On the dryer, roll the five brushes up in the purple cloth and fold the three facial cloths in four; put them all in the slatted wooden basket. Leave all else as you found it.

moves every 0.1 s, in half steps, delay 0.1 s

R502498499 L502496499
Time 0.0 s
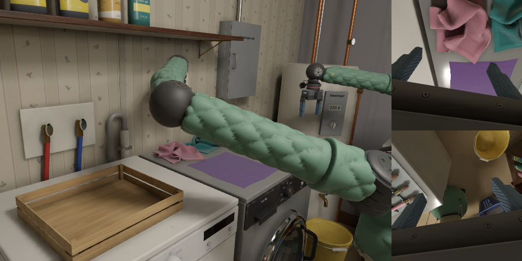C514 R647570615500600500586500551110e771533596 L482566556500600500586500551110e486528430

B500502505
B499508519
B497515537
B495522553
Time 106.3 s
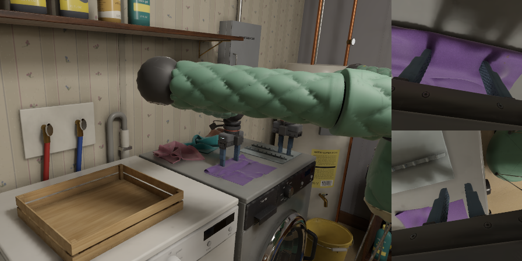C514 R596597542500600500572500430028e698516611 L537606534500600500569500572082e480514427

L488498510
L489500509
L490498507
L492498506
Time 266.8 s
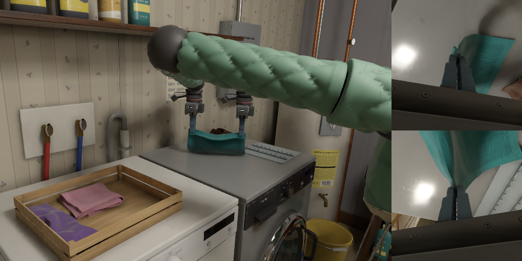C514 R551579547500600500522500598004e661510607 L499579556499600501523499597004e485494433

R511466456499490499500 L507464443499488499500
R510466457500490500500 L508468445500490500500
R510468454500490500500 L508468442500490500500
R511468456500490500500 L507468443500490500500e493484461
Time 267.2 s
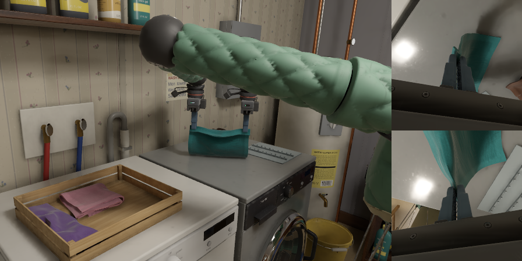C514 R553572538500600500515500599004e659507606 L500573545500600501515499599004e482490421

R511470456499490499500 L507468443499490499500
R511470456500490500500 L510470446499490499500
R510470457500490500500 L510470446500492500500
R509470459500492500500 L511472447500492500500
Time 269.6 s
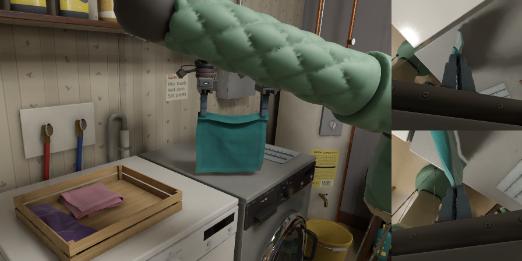C514 R560550506500600500495500600004e644494599 L507551503500600501495499600004e481478379

L506496500
L507496501
hold
hold
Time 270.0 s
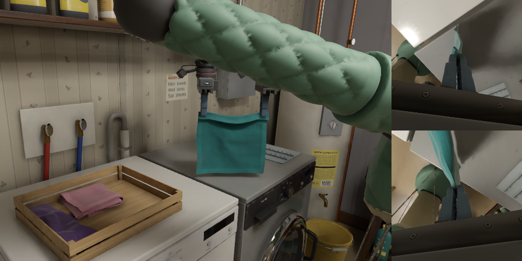C514 R560550506500600500495500600004e644493599 L508550503500600501495499600004e481478380

hold
hold
hold
hold
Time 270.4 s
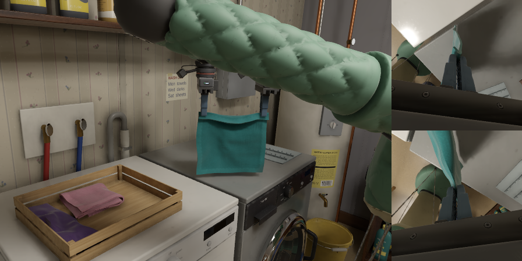C514 R560550506500600500495500600004e644493599 L508550503500600501495499600004e481478380

hold
hold
hold
hold
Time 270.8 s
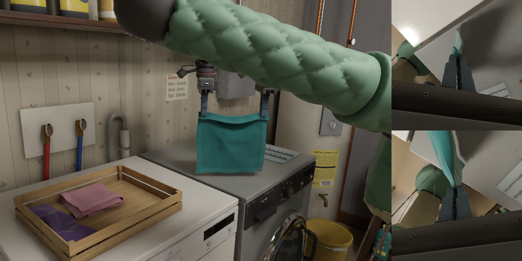C514 R560550506500600500495500600004e644493599 L508550503500600501495499600004e481478380

hold
hold
hold
hold
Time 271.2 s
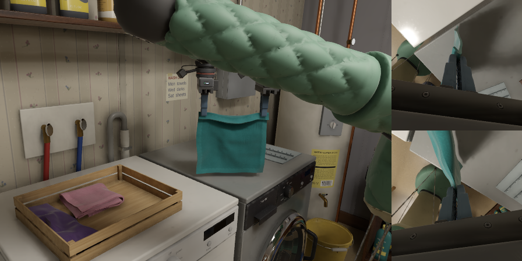C514 R560550506500600500495500600004e644493599 L508550503500600501495499600004e481478380

hold
hold
hold
hold
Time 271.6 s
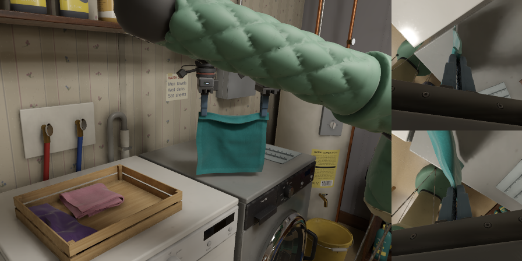C514 R560550506500600500495500600004e644493599 L508550503500600501495499600004e481478380

hold
hold
hold
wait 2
R503500520 L502500521
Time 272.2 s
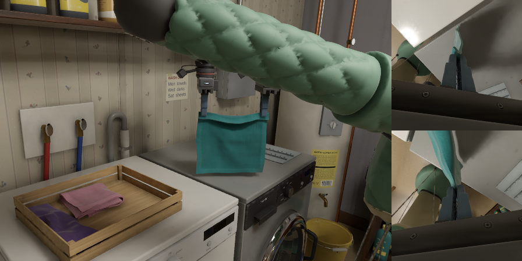C514 R560550506500600500495500600004e644493599 L508550503500600501495499600004e481478380

R503504538e527512512 L500502541497498500500
R503510549 L500506552
R504512548 L502508551
R503514544 L501510545
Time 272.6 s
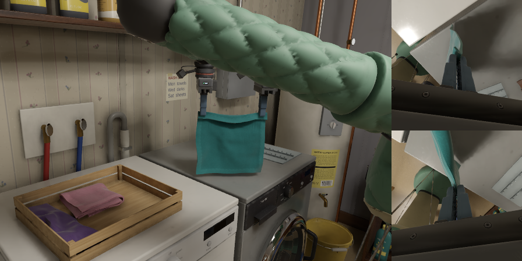C514 R560552513500600500495500600004e650496602 L507552511500600499495501600004e481478390

R501514540 L500514541
R501518540 L500518538e500510555
R500522541 L500522538
R501524540 L501522540
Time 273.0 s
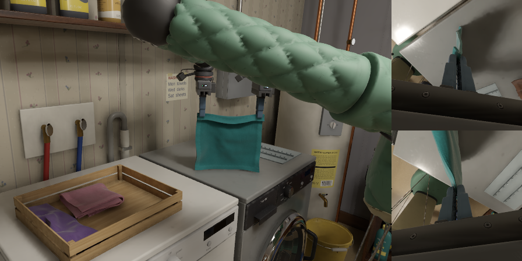C514 R560555522500600500495500600004e656499604 L507556519500600500495500600004e481479398

R500524538 L501526540
R500524535 L501526537
R501526534 L501524534
R501528534e516520507 L500526533
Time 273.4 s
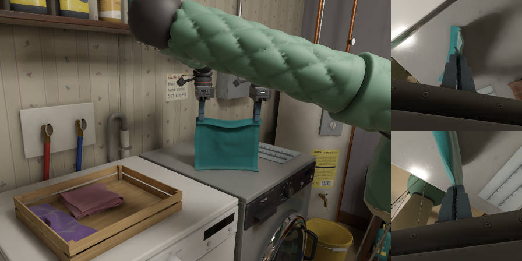C514 R560561530500600500495500600004e660503606 L506561527500600500495500600004e481482406

R501528534 L500528533
R500528533 L500528533
R501530531 L500530533
R501530531 L501530531e506522549
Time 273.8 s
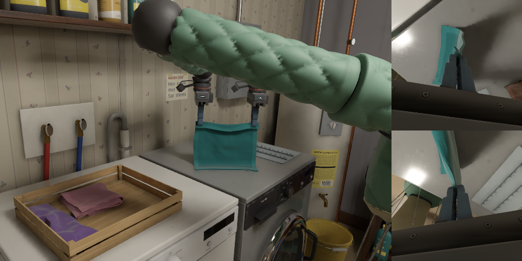C514 R560568537500600500495500600004e664507607 L506568535500600499495501600004e481486414

R500530533 L499530530e506522547
R499528530 L501530531e506524547
R499528530 L498530531
R499528530 L501528531
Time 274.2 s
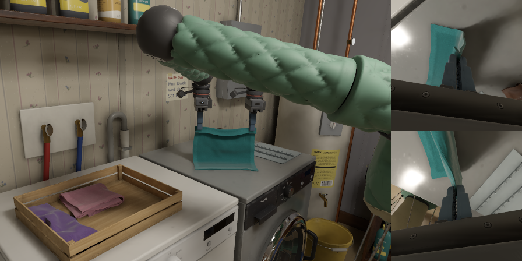C514 R559574544500600500495500600004e668511608 L506575541500600500495500600004e482488422

R500528533 L499526530
R501528531 L499528530
R499528530 L499528530
R499526530 L499528530
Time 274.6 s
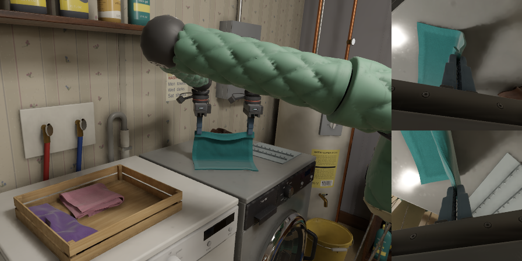C514 R559581551500600500495500600004e671514609 L505581548500600499495501600004e483493428

R499526530 L499528530
R499528530 L498528528e511530546
R498528528e499514501 L498526528e513526545
R498528528 L499528530e514530549
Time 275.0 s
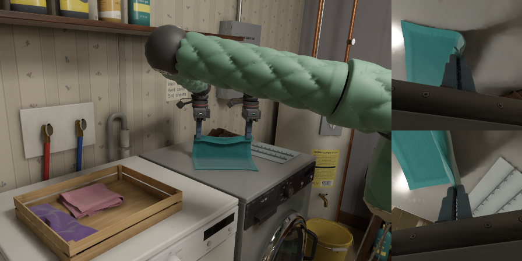C514 R559587557500600500495500600004e673517610 L505587555500600499495501600004e485496435

R499524527 L499526527
R500514517 L499516516
R500502506 L499502504
hold
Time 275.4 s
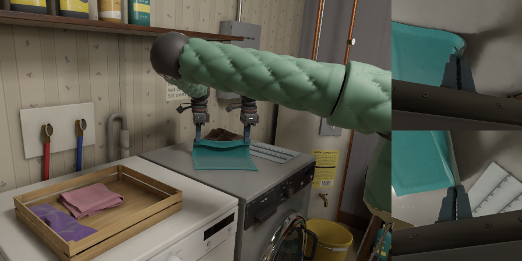C514 R558592563500600500495500600004e674518610 L505592560500600499495501600004e486499439

hold
hold
hold
R500498497 L499498499
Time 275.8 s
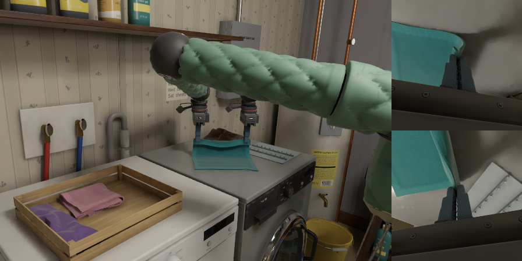C514 R559591562500600500495500600004e674518610 L505592560500600500495500600004e486499439

R498498496 L497498497
hold
hold
hold
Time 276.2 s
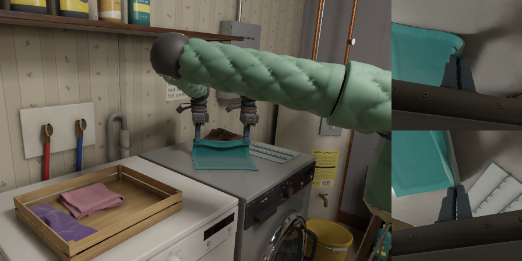C514 R558592562500600500495500600004e674519610 L504592560500600500495500600004e486499439

R502492480 L502492480
R503490462 L505486466
R503488450501498499500 L504486455
R503492450 L504490457500500500500
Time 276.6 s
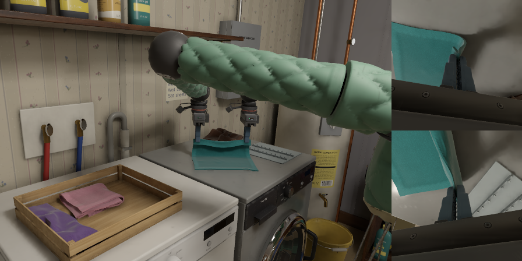C514 R559591558500600500495500600004e672518610 L505591556500600500495500600004e484498434

R503496453 L503496456
R503502453 L504502457e491506478
R502506455 L502506455500500500500e491504475
R503508456 L502508455
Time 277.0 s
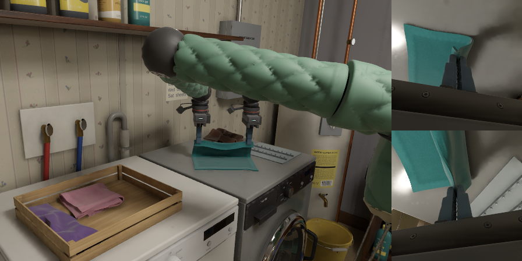C514 R559591549501600500495500600004e668519609 L506591547500600500495500600004e482496427

R503510456 L503510456
R503510459 L503510459
R502514460 L503514459
R502516463 L502516460
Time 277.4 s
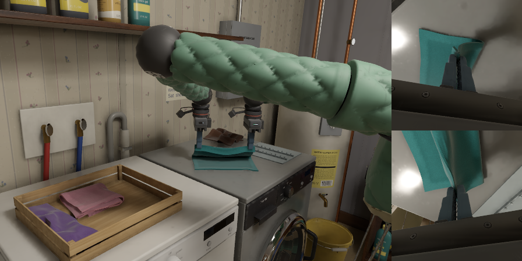C514 R559593540501600500495500600004e663520608 L506593539500600500495500600004e480497420

R502520463e472510495 L502518463
R503520467e476514494 L503520467
R505520472e481516496 L502520472
R504520476 L504520476
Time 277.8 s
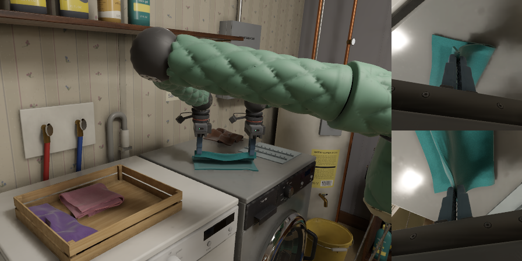C514 R560598534501600500495500600004e659522607 L506598532500600500495500600004e479498415

R504520481 L504520481
R502518486 L502518486
R503514491 L500514492
R503514494 L500512494
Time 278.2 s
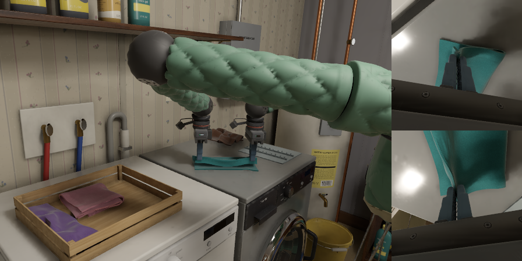C514 R560602530501600500495500600004e657525606 L506602528500600500495500600004e478501414

R501514496 L503512497
R501512499 L503512500
R501510501 L501510501e503510520
R503508503 L501508501
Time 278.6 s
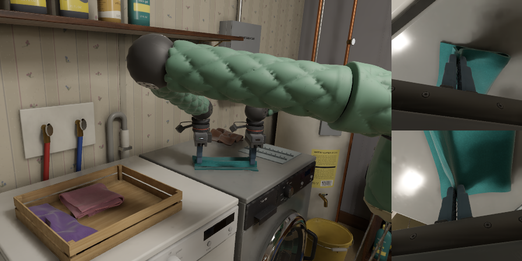C514 R560605530501600500495500600004e657527606 L506605528500600500495500600004e478502414

R501504501
L501500499
hold
hold
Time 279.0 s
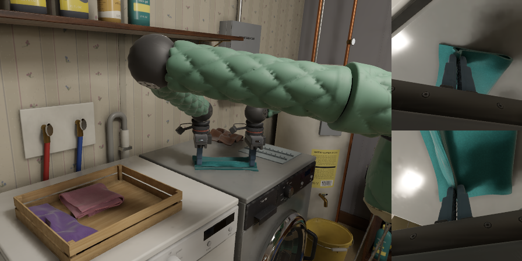C514 R560607530501600500495500600004e657527606 L506606528500600500495500600004e478502415

hold
R501500499 L501500501
R503504500500500503500 L501502501
R503504500 L501504501
R501502499499502501510 L503502500500500500510
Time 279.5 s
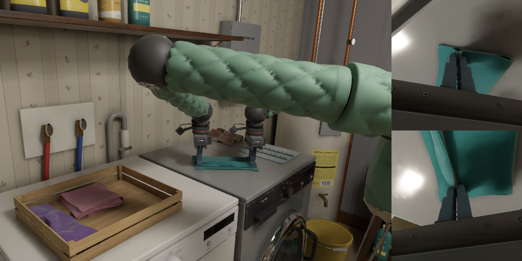C514 R560607530500600500495500600004e657528607 L506607529500600500495500600004e478502415

R500500497500500500503 L503500497500500500504
R501500496500500500503 L501500496500500500504
R501498493 L501500493
R503498491500500500508 L503498491500500500514
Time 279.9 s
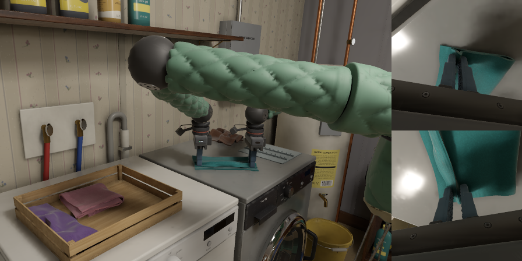C514 R560608530500600500495500600005e657528606 L506608529500600500495500600006e478503415

R501498490 L501498490
R501498490500500500505 L501498490500498500506
R501498490 L501498490
R503498491500500500508 L503498491500500500507
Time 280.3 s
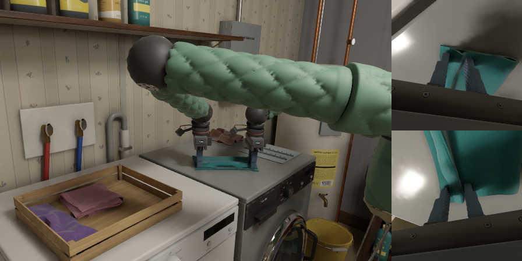C514 R560608528500600500495500600026e656528606 L506608527500600500495500600026e477503413

R503498491 L503498491
R501498490500500500504 L504498490500500500505
R501498490 L503498491
R503498491 L501498493
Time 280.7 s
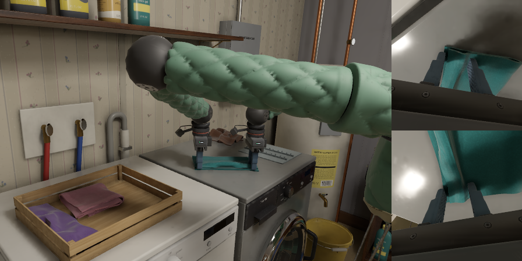C514 R560608527500600500495500600038e655529606 L507608525500600500495500600038e477503412

L501496496
R503496497
R501496499
hold
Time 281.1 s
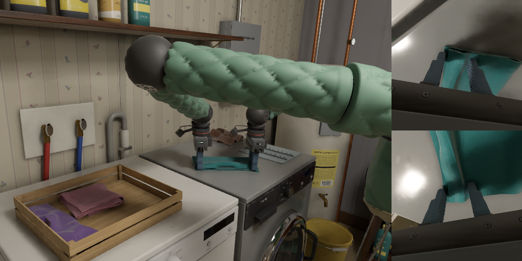C514 R560607526500600500495500600038e655528606 L506608525500600500495500600038e477503411

hold
hold
hold
R503498500 L504496498
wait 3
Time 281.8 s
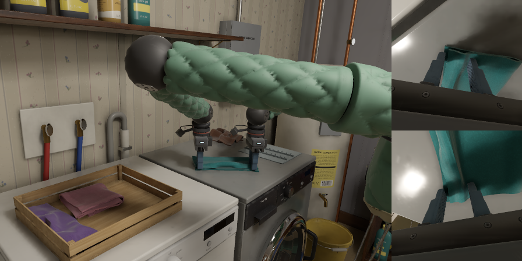C514 R560608526500600500495500600038e655528606 L507607525500600500495500600038e477503412

R501484499 L501486499501504501500
R501472499500502500500 L501476499501506501500
R503466497500504500500 L501470499500508500500
R504468498500506500500 L501474499500508500503
R502470504500508500500e501484501 L501478499500512500500
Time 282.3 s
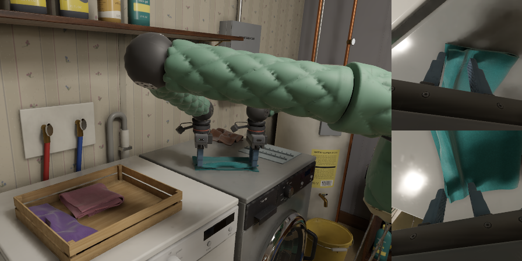C514 R560603526500600500497500600038e655526606 L507603525500600500499500600038e477501410

R502472510500508500500 L503482500500514500500e503494511
R503474517500510500500 L503484503500518500500e503496514
R506474525500512500500 L502486504500522500500
R508474535500514500500 L502486504500526500500
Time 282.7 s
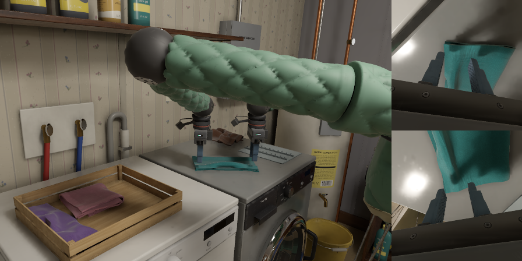C514 R561598529500600500504500600038e658522607 L507600525500600501510499599041e478499410

R510474542500514500500 L502486504500528500500
R508476546500514500500 L502486504500530500500
R507476554500516500500 L500488506499532501503
R507478556500518500500 L500488506499534501500
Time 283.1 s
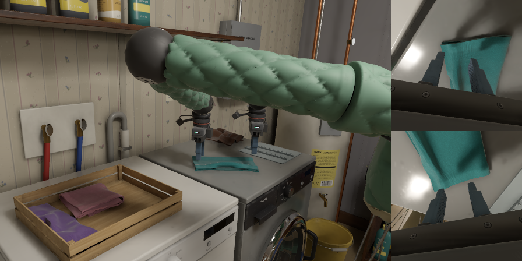C514 R562593538500600500514500599038e666520609 L507598526500600500531500595041e478499411

R509478558500518500500 L502490507500534500500e502506516
R509480558501516501500 L502492507500534500500e502506516
R509482561503516500500 L502492507500534500500e502508518
R509484558501516499500 L502494507500534500500e500512514
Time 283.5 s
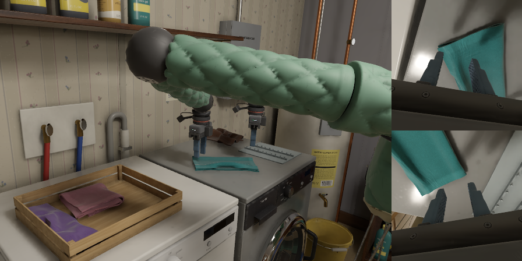C514 R563589550499600500526500597038e675518610 L507597528500600500553500585044e478499412

R506486555500516500500 L500494506500534500500
R504488554500516500500 L500498506500534500500
R504488554500516500500 L502496507500534500500
R503488555500516500500 L503498506501534501500e502510518
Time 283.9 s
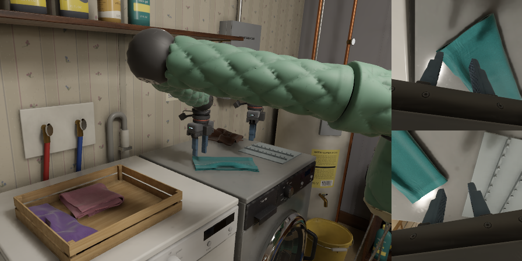C514 R565587562500600500537500593038e681518611 L506596530500600500571500570044e478500413

R502488557500516500500 L502496507501536501500
R502488557501516501500 L500496506500536500500
R502488559501516501500 L502498507500536500500
R499490559501514499500e507496501 L502500507500534500500
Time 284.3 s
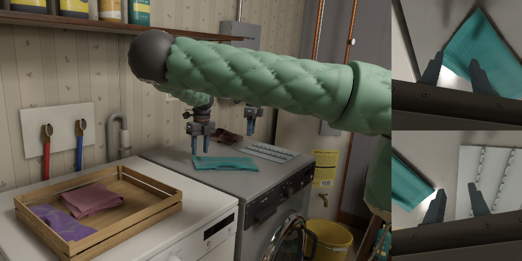C514 R565585574499600500547500588038e686517611 L507596531500600500587500550044e478500414

R499490562501514499500 L502500507500536500500
R498490564500516500500 L500500506500538500500e503510520
R499494565500516500500 L502500507500540500500
R499494565500516500500 L503500508500540500500
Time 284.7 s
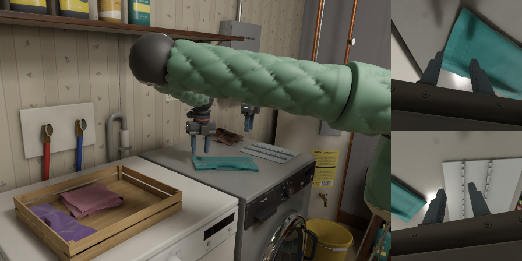C514 R565584588500600500557500582038e689517611 L507597533500600500597500525044e478501416

R498494561501514501500 L503502508500536500500
R498496540501510501500 L500502503500522500500
hold
L500496497
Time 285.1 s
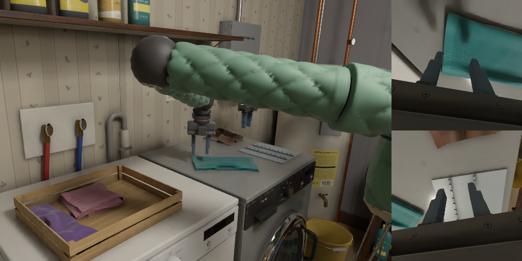C514 R564584598500600500563501578038e690517611 L507598535500600500600500505044e478503418

hold
hold
hold
R500496497
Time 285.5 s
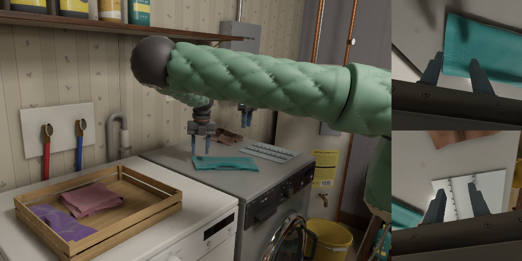C514 R564584598499600500563500578038e691517611 L507597535500600500600500505044e478503418

hold
R498496496
hold
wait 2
L503508497
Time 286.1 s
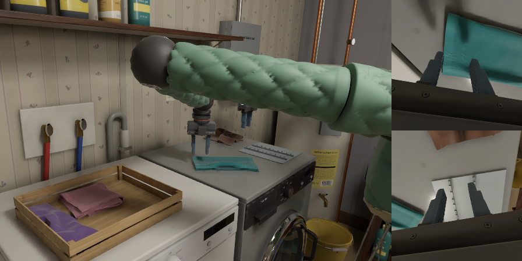C514 R564584598499600500563500578038e690517611 L507597535500600500600500505044e478503418

L503522497501498499500
R500496497 L503530497501496499500e502520518
L500528497501494501500e502520518
L503526497501494501500e502522518
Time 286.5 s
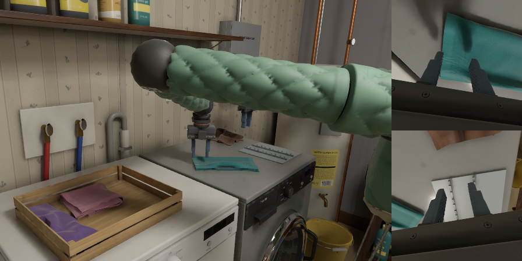C514 R564583598499600500563500578038e690517611 L508603535500600500600500507044e478505419

L501526496500496500500
L501516496
hold
hold
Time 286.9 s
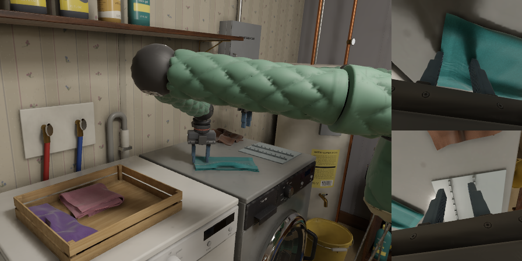C514 R564583598499600500563500578038e690517611 L508607535500600500600500509044e478507419

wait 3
L498498496
hold
hold
L500496497
